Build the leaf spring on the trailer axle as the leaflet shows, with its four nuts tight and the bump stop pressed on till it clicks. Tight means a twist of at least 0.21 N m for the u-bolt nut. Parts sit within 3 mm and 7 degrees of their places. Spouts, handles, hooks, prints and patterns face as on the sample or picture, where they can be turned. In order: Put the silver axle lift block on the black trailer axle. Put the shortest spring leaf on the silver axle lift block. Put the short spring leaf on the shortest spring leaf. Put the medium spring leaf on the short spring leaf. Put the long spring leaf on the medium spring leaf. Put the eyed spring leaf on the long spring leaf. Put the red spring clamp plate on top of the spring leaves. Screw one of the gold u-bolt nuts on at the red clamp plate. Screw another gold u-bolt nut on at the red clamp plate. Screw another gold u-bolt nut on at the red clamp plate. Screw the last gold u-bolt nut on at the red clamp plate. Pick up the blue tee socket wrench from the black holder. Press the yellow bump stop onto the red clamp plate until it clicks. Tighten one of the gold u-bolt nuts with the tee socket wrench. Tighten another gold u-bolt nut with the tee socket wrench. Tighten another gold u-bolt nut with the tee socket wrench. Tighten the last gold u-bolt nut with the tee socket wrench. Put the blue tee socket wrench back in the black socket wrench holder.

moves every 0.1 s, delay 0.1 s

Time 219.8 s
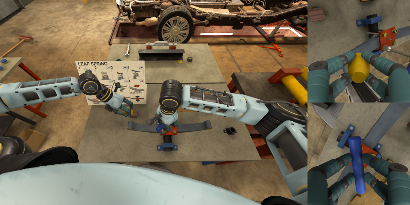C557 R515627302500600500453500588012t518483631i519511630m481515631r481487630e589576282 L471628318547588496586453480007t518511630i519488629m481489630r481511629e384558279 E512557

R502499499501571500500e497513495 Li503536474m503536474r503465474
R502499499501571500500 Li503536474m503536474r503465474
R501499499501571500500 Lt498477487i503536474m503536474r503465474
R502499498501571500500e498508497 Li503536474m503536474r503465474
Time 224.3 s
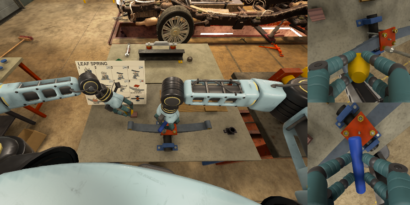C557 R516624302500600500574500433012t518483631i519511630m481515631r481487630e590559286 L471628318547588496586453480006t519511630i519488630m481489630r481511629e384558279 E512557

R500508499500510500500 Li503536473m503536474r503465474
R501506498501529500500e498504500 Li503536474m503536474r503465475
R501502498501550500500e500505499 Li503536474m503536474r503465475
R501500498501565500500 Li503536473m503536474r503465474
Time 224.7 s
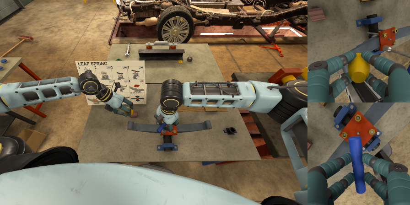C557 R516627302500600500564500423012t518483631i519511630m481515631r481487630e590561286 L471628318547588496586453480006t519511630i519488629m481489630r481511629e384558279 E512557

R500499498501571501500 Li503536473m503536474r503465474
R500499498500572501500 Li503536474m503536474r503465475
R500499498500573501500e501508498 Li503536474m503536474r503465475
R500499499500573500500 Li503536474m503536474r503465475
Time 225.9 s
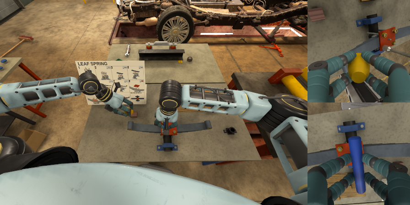C557 R515627302501600500402501521012t519483631i519511630m481515631r481487630e589571283 L471628318547588496586453480006t519511630i519488629m481489630r481511629e384558279 E512557

R501499500501559501500 Li503536474m503536474r503465475
R501499499500549500500 Li503536474m503536474r503465475
R501499499500541500500 Li503536473m503536474r503465474
R501499499501536500500 Li503536473m503536474r503465474
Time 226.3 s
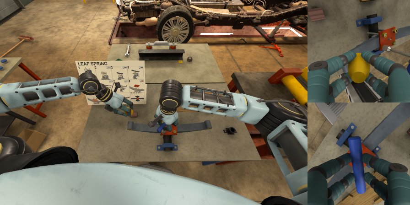C557 R515627302500600500439500579012t519483631i519511630m481515631r481487630e589575282 L471628318547588496586453480006t519511630i519488630m481489630r481511629e384558279 E512557

R501499499501534500500 Li503536474m503536474r503465475
R501499499501533500500 Li503536474m503536474r503465475
R501499499501533500500e500504498 Li503536474m503536474r503465475
R501499499501533501500 Li503536473m503536474r503465474
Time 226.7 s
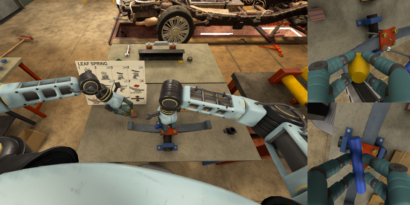C557 R515627302500600500475500597012t519483631i519511630m481515631r481487630e588578281 L471628318547588496586453480006t519511630i519488630m481489630r481511629e384558279 E512557

R501499499501534501500 Li503536473m503536474r503465474
R501499499500534500500 Li503536474m503536474r503465475
R501499499500534500500 Li503536474m503536474r503465475
R501499499501534500500 Li503536474m503536474r503465475
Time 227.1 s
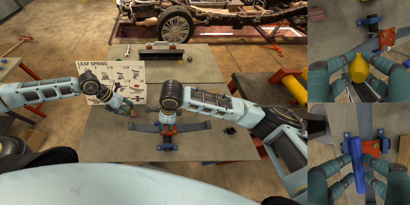C557 R515627302500600500513500599012t519483631i519511630m481515631r481487630e588580280 L471628318547588496586453480006t519511630i519488629m481489630r481511629e384558279 E512557

R501499498501534500500 Li503536473m503536474r503465474
R501499498501533500500 Li503536473m503536474r503465474
R501499498501533500500e499506498 Li503536474m503536474r503465475
R501499499501534500500i499466475m499457469r499533477 Li503536474m503536474r503465475
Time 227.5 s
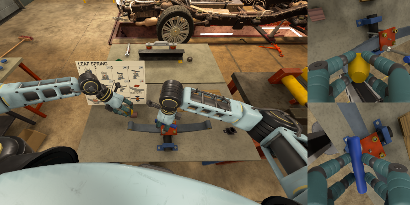C557 R516627302500600500549500587012t518482631i519510630m481517631r481489629e588583279 L471628318547588496586453480006t519511630i519488629m481489630r481511629e384558279 E512557

R501499499500496500500t502531485i499468477r499531479 Li503536474m503536474r503465475
Rt503532484i499470478m499453468r499528480 Li503536473m503536474r503465474
Li503536473m503536474r503465474
Ri499468476m499455468r499531478 Li503536474m503536474r503465475
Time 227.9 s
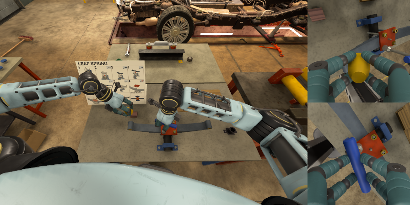C557 R516627302500600500553500584012t517481631i519509630m481518631r481490629e588582279 L471628318547588496586453480006t519511630i519488629m481489630r481511629e384558279 E512557

Li503536474m503536474r503465475
R501499498500503500500 Li503536474m503536474r503465475
R501499498500506500500t502530485i499467476m499456468r499532478 Li503536474m504536474r503465475
R501499499501509500500 Li503536474m504536474r503465475
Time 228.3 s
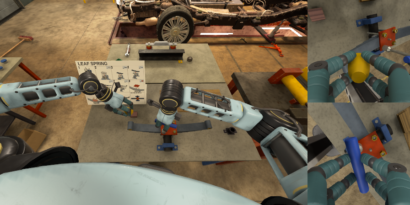C557 R516627302500600500551500586012t517481631i519509630m481517631r481489629e588582279 L471628318547588496586453480006t519511630i519488630m481489630r481511629e384558279 E512557

R501499499501511500500i499467477m499456468r499532478 Li503536474m504536474r503465475
R501499499500513500500i499468477m499456468r499531479 Li503536474m504536474r503465475
R501499499500514500500i499469478m499455468r499531479 Li503536474m504536474r503465475
R501499499500514500500i499469478m499455467r499530479 Li503536474m504536474r504465475
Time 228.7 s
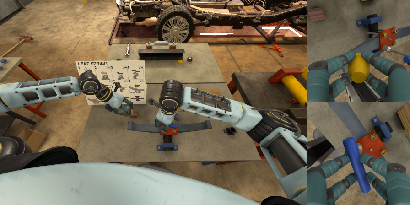C557 R516627302500600500558500581012t517480631i519508629m481519631r481491629e588583279 L471628318547588496586453480006t519511630i519488630m481489630r481511629e384558279 E512557

R501499499501499500500t503532484i499470478m499454467r499529480 Li504536474m504536474r504465475
Ri498470479m499454467r498528480 Li504536474m504536474r504465475
Ri498470479m499454467r498529480 Li504536474m504536474r504465475
Ri498469478m499454468r498530480 Li504536474m504536474r504465475
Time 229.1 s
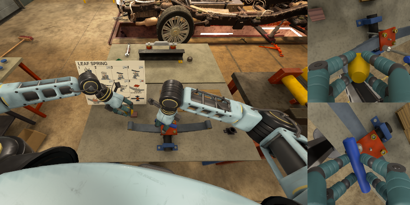C557 R516627302500600501556499583012t517480631i519508630m481519631r481490629e588583279 L471628318547588496586453480006t519511630i519488630m481489630r481511629e384558279 E512557

R501499499500505500500i498469478m499455468r498530480 Li504536474m504536474r504465475
R501499499500502500500i498469478m498455468r498530480 Li504536474m504536474r504465475
R501499499499490500500i498469478m498455467r498530479 Li504536474m504536474r504465475
R501497499499479500500i498469478m498455467r498530479 Li504536474m504536474r504465475
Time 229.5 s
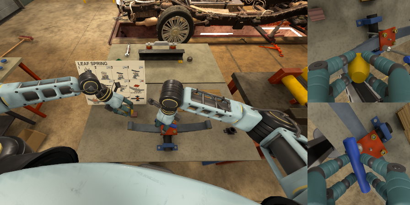C557 R516627302500600500555500583012t517480631i519508630m481518631r481490629e588583279 L471628318547588496586453480006t519511630i519488630m481489630r481511629e384558279 E512557

R501490499500481500500i498468477m498455467r498531479 Li504536474m504536474r504465475
R501483499500484500500i498467476m498456467r498533478 Li504536474m504536474r504465475
R501484501500471500500i498465476m498458468r498534477 Li504536474m504536474r504465475
R500491505500451500500i498465476m498458468r498535477 Li504536474m504536474r504465475
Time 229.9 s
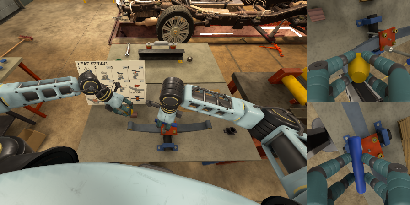C557 R516624302500600500535500594012t519483631i519511630m481515631r481487630e588581280 L471628318547588496586453480006t519511630i519488630m481489630r481511629e384558279 E512557

R500496507500436500500i498465476m498458468r498535477 Li504536474m504536474r504465475
R501498509499429500500i498465476m498458468r498535477e501481508 Li504536474m504536474r504465475
R501499509499427500500i498465476m498458468r498535477 Li504536474m504536474r504465475
R501499509499426500500i498465476m499458468r498535477 Li504536474m504536474r504465475
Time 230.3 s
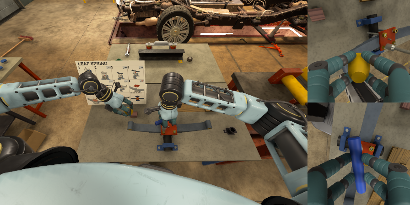C557 R516622305500600500464500593012t519483631i519511630m481515631r481487630e588576282 L471628318547588496586453480006t519511630i519488630m481489630r481511629e384558279 E512557

R501499508500426500500i498465476m499458468r498535477 Li504536474m504536474r504465475
R501498508500426500500i498465476m499458468r498535477 Li504536474m504536474r504465475
R501498508500426501500i498465476m499458468r498535477 Li504536474m504536474r504465475
R501498509500426500500i498465476m499458468r498535477 Li504536474m504536474r504465475
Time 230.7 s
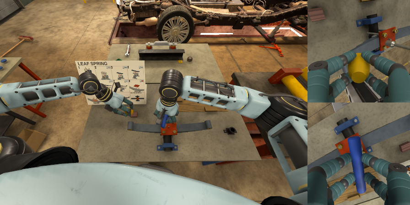C557 R516622308500600500406501533012t519483631i519511630m481515631r481487630e588571284 L471628318547588496586453480006t519511630i519488630m481489630r481511629e384558279 E512557

R501499509500426500500i498465476m499458468r498535477 Li504536474m504536474r504465475
R501499509500426500500i498465476m499458468r498535477e497486505 Li504536474m504536474r504465475
R501499508499427500500i499465476m499458468r498535477 Li504536474m504536474r504465475
R501498508500427500500i499465476m499458468r499535477 Li504536474m504536474r504465475
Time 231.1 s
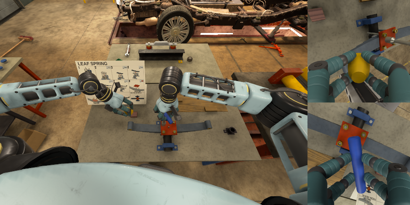C557 R516623312500600500413500450012t519483631i519511630m481515631r481487630e587567285 L471628318547588496586453480006t519511630i519488630m481489630r481511629e384558279 E512557

R501498508500427500500i499465476m499458468r499535477 Li504536474m504536474r504465475
R501498508500432500500i499465476m499458468r499535477 Li504536474m504536474r504465475
R501499505500452500500i499465476m499458468r499535477 Li504536474m504536474r504465475
Ri499465476m499458468r499535477 Li504536474m504536474r504465475
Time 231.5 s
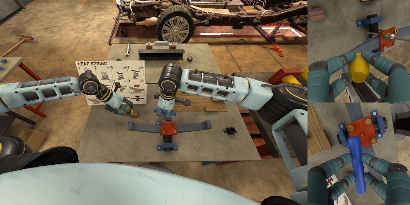C557 R516622315500600499477500403012t519483631i519511630m481515631r481487630e587564286 L471628318547588496586453480006t519511630i519488630m481489630r481511629e384558279 E512557

Ri499465476m499458468r499535477 Li504536474m504536474r504465475
Ri499465476m499458468r499535477 Li504536474m504536474r504465475
Ri499465476m499458468r499535477 Li504536474m504536474r504465475
Ri499465476m499458468r499535477 Li504536474m504536474r504465475
R501499499500503500500i499465476m499458468r499535477 Li504536474m504536474r504465475
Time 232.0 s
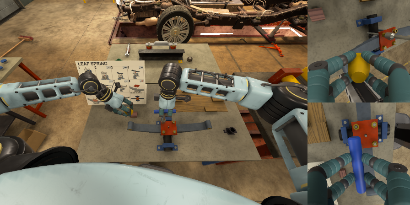C557 R516623316500600500490500400012t519483631i519511630m481515631r481487630e586564287 L471628318547588496586453480006t519511630i519488630m481489630r481511629e384558279 E512557

R500501499500508500500 Lt497477488i504536474m504536474r504465475
R500504499500510500500 Li504536474m504536474r504465475
R500507499 Li504536474m504536474r504465475
R501507499500518500500 Li504536474m504536474r504465475
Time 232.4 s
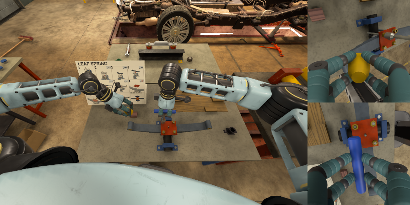C557 R515623316500600499484499401012t519483631i519511630m481515631r481487630e586564287 L471628318547588496586453480007t518511630i519488629m481489630r481511629e384558279 E512557

R501504498501538501500e500504499 Li504536474m504536474r504465475
R500501498501557501500e500505499 Li504536474m504536474r504465475
R500500498500566500500 Li504536474m504536474r504465475
R500500498500570500500 Li504536474m504536474r504465475
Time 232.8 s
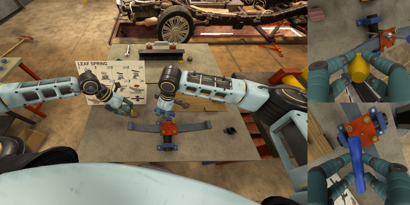C557 R515625316500600500450500414012t519483631i519511630m481515631r481487630e586566286 L471628318547588496586453480007t518511630i519488629m481489630r481511629e384558279 E512557

R500499499500571500500 Li504536474m504536474r504465475
R500499499500571500500 Li504536474m504536474r504465475
R500499499500571501500e499508498 Li504536474m504536474r504465475
R501499499501572500500 Li504536474m504536474r504465475
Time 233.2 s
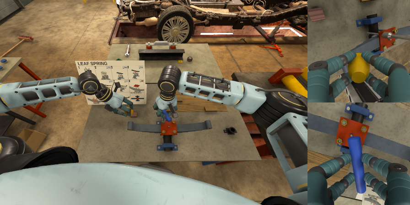C557 R515625316500600499403500477012t519483631i519511630m481515631r481487630e585569286 L471628318547588496586453480007t518511630i519488629m481489630r481511629e384558279 E512557

R501499499501572500500 Li504536474m504536474r504465475
R501499499501572500500 Li504536474m504536474r504465475
R501499499500571501500 Li504536474m504536474r504465475
R501499499500571501500 Li504536474m504536474r504465475
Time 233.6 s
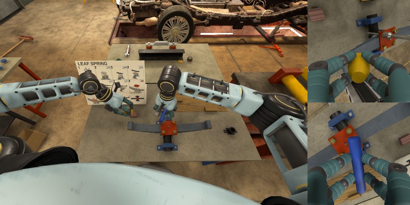C557 R515625316500600500418500557012t519483631i519511630m481515631r481487630e585572285 L471628318547588496586453480007t518511630i519488629m481489630r481511629e384558279 E512557

R502499500501571501500e498510497 Li504536474m504536474r504465475
R501499499501572500500 Li504536474m504536474r504465475
R501499499501572500500 Li504536474m504536474r504465475
R501499499500572500500 Li504536474m504536474r504465475
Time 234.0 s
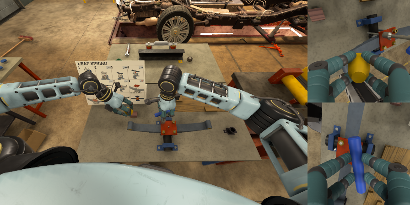C557 R515625316500600500487500599012t519483631i519511630m481515631r481487630e584576283 L471628318547588496586453480007t518511630i519488629m481489630r481511629e384558279 E512557

R502499499501571500500e497512495 Li504536474m504536474r504465475
R502499498501571500500 Li504536474m504536474r504465475
R502499498501571500500 Li504536474m504536474r504465475
R502499498501572500500 Li504536474m504536474r504465475
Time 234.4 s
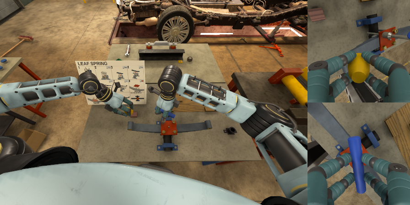C557 R516625316500600500564500576012t519483631i519511630m481515631r481487630e583581282 L471628318547588496586453480007t518511630i519488629m481489630r481511629e384558279 E512557

R501499498501571500500e494514494 Li504536474m504536474r504465475
R501496498500555500500 Li504536474m504536474r504465475
R501491498500530500500 Li504536474m504536474r504465475
R501490498500496500500 Li504536474m504536474r504465475
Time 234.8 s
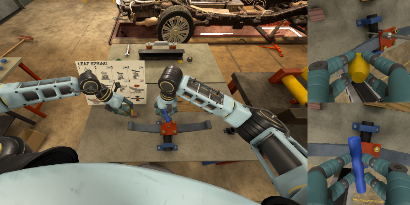C557 R516625316500600500600500508012t519483631i519511630m481515631r481487630e581586280 L471628318547588496586453480007t518511630i519488629m481489630r481511629e384558279 E512557

R501492498500464500500e505487506 Li504536474m504536474r504465475
R501496499500443500500e510476510 Li504536474m504536474r504465475
R501498499500433500500e510474510 Li504536474m504536474r504465475
R502499499500430500500 Li504536474m504536474r504465475
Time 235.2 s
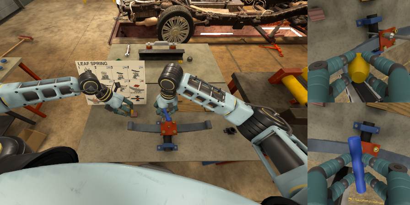C557 R516623316500600500595500532012t519483631i519511630m481515631r481487630e583582281 L471628318547588496586453480007t518511630i519488629m481489630r481511629e384558279 E512557

R501498498500429500500 Li504536474m504536474r504465475
R501498498500429500500 Li504536474m504536474r504465475
R501498498499429500500 Li504536474m504536474r504465475
R501499499499429500500e503486504 Li504536474m504536474r504465475
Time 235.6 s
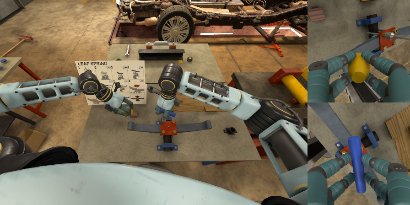C557 R516623316500600500541499591012t519483631i519511630m481515631r481487630e585576283 L471628318547588496586453480007t518511630i519488629m481489630r481511629e384558279 E512557

R501499499499429500500 Li504536474m504536474r504465475
R501499499499429501500 Li504536474m504536474r504465475
R501498498500429501500 Li504536474m504536474r504465475
R501499498500429500500 Li504536474m504536474r504465475
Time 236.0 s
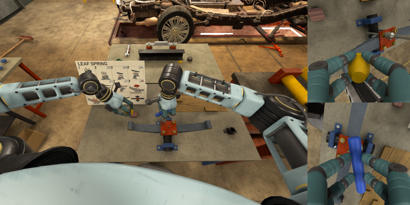C557 R516623316500600500461500592012t519483631i519511630m481515631r481487630e586572284 L471628318547588496586453480007t518511630i519488629m481489630r481511629e384558279 E512557

R501498498500429500500 Lt498477487i504536474m504536474r504465475
R501498499500429500500e502488503 Li504536474m504536474r504465475
R501499498500429500500 Li504536474m504536474r504465475
R501499499500429500500 Li504536474m504536474r504465475
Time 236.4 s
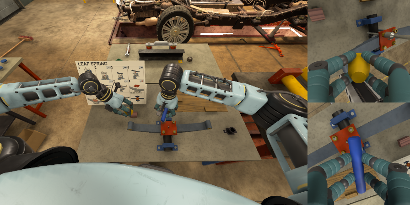C557 R516623316500600500406500533012t519483631i519511630m481515631r481487630e586569285 L471628318547588496586453480007t518511630i519488629m481489630r481511629e384558279 E512557

R501499498500429500500 Li504536474m504536474r504465475
R501498498500429500500 Li504536474m504536474r504465475
R501498498500429500500 Li504536474m504536474r504465475
R501498499500429500500 Li504536474m504536474r504465475
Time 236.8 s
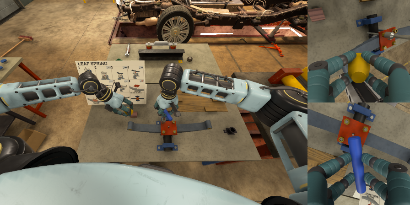C557 R516623316500600500412499453012t519483631i519511630m481515631r481487630e587566286 L471628318547588496586453480007t518511630i519488629m481489630r481511629e384558279 E512557

R501499499500429500500 Li504536474m504536474r504465475
R501499498500429500500 Li504536474m504536474r504465475
R501499498500429500500 Li504536474m504536474r504465475
R501498498500429500500t499529484 Li504536474m504536474r504465475
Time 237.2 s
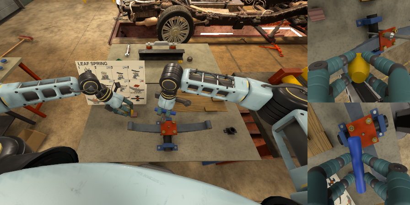C557 R516623316500600499475499403012t519483631i519511630m481515631r481487630e587564286 L471628318547588496586453480007t518511630i519488629m481489630r481511629e384558279 E512557

R501498498500429500500 Li504536474m504536474r504465475
R501499498500443500500 Li503536474m504536474r504465475
R501499499501466500500 Li503536474m504536474r504465475
R501499499501485500500 Li503536474m504536474r504465475
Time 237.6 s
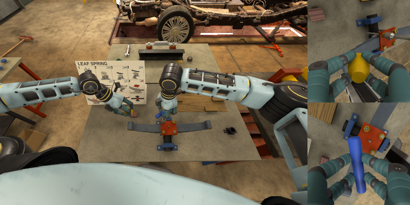C557 R516623316500600499551499414012t518483631i519511630m481515631r481488630e587563287 L471628318547588496586453480007t518511630i519488629m481489630r481511629e384558279 E512557

Li503536474m504536474r504465475
Li503536474m504536474r504465475
Li503536474m504536474r504465475
R500499498500501500500 Li503536474m504536474r503465475
R500499498500505500500 Li503536474m504536474r503465475
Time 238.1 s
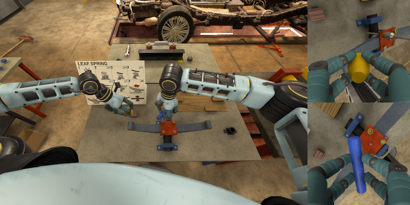C557 R516623316500600500562500422012t518483631i519511630m481515631r481488630e587562287 L471628318547588496586453480007t518511630i519488629m481489630r481511629e384558279 E512557

R500501498500507500500 Li503536474m503536474r503465475
R500504499500506500500 Li503536474m503536474r503465475
R500507499500509500500 Li503536474m503536474r503465475
R500506498500527501500e499503500 Li503536474m503536474r503465475
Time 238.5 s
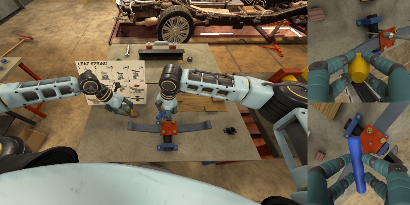C557 R516624316500600500557500418012t518483631i519511630m481515631r481488630e587563287 L471628318547588496586453480007t518511630i519488629m481489630r481511629e384558279 E512557

R500503498500547501500 Li503536474m503536474r503465475
R501500498500562500500 Li503536474m503536474r503465475
R501499498500568500500 Li503536474m503536474r503465475
R500499498500570500500 Li503536474m503536474r503465475
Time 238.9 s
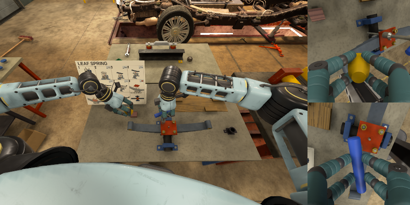C557 R516625316500600500517500401012t518483631i519511630m481515631r481488630e586564286 L471628318547588496586453480007t518511630i519488629m481489630r481511629e384558279 E512557

R500499498501571500500 Li503536474m503536474r503465475
R500499498500571500500e498507499 Li503536474m503536474r503465475
R500499499500571500500 Li503536474m503536474r503465475
R500499499500571500500 Li503536474m503536474r503465475
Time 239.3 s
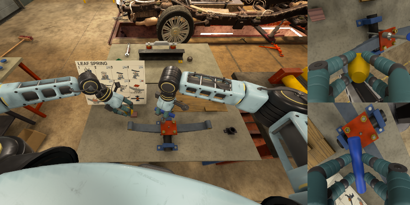C557 R516625315500600500440500420012t518483631i519511630m481515631r481488630e586567286 L471628318547588496586453480007t518511630i519488629m481489630r481511629e384558279 E512557

R500499499500571500500 Li503536474m503536474r503465475
R500499499501571500500 Li503536474m503536474r503465475
R500499499501571500500 Li503536474m503536474r503465475
R501499499501571500500e499509497 Li503536474m503536474r503465475
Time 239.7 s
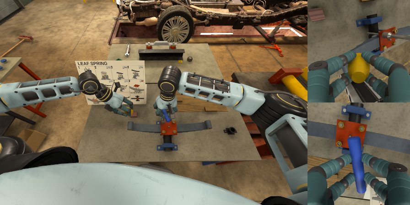C557 R515626316500600499400500491012t518483631i519511630m481515631r481488630e585571285 L471628318547588496586453480007t518511630i519488629m481489630r481511629e384558279 E512557

R501499500500571501500 Li503536474m503536474r503465475
R501499500500571501500 Li503536474m503536474r503465475
R501499500501571500500 Li503536474m503536474r503465475
R501499499501571500500e497511497 Li503536474m503536474r503465475
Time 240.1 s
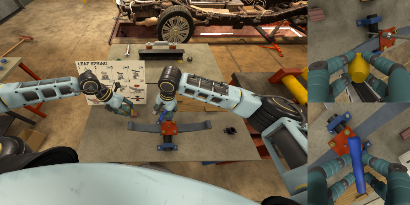C557 R515626316500600499426500567012t518483631i519511630m481515631r481488630e585574284 L471628318547588496586453480007t518511630i519488629m481489630r481511629e384558279 E512557

R501499499501571500500 Li503536474m503536474r503465475
R502499499500570500500 Li503536474m503536474r503465475
R502499499501570500500 Li503536474m503536474r503465475
R502499498501571500500e496512495 Li503536474m503536474r503465475
